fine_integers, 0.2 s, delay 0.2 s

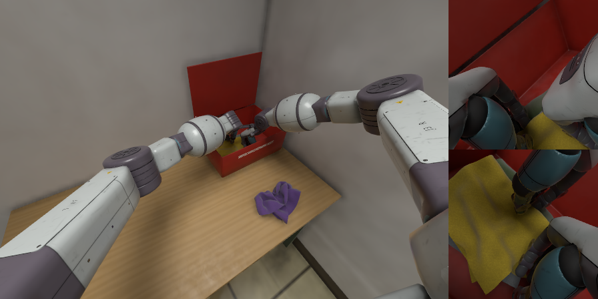R 782 -317 830, -20 -16 -97, 87 43 -25, 16, tips 22 40 153, 30 76 154, 6 76 155. L 843 -215 872, 4 -6 -100, -100 4 -4, 8, tips 22 -45 151, 30 -73 154, 6 -74 153. Base. Head -12 45. Camera 114 -17 1546, 69 -15 -71, -21 -98 0
78224,-31696,83021,-15970,-25830,3701,1600,2154,3983,15347,3019,7615,15449,604,7631,15473,84315,-21506,87183,21635,-22552,1089,832,2219,-4510,15149,2982,-7320,15374,583,-7445,15334,0,0,0,-2114,7861

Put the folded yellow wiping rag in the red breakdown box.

78182,-31708,82747,-15957,-25810,3751,1806,2169,3955,15304,3068,8099,15569,607,7627,15468,84394,-21533,87101,21632,-22549,1085,974,2161,-4384,15315,2980,-7215,15433,583,-7194,15421,4,3,1,-2124,7857
